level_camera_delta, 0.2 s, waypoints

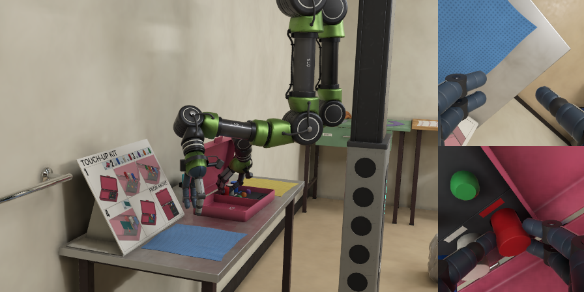R 38 515 1997, -46 88 15, -73 -28 -62, 25, tips 0 -21 145, 12 20 146, -12 21 146. L -58 415 1415, 0 100 1, 33 1 -94, 50, tips 0 34 145, 12 -33 147, -12 -33 147. Base. Camera 1418, 0 17 99, 100 -2 0

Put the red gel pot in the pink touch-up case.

R500501500500500500486t500512496i500490497m500492498 L500500500500501500501t500501500i500500500m500500500 B500500500
